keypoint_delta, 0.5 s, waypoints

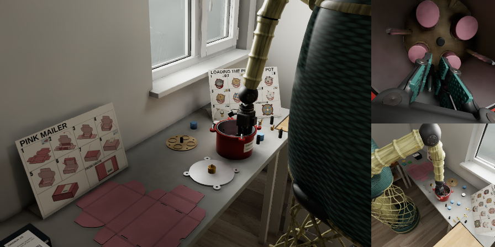R 271 736 1335, 0 100 0, 63 0 78, 17. Base. Camera 810, 0 44 90, 100 0 0

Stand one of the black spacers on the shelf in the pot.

R500500500490500489509500512 B500500500
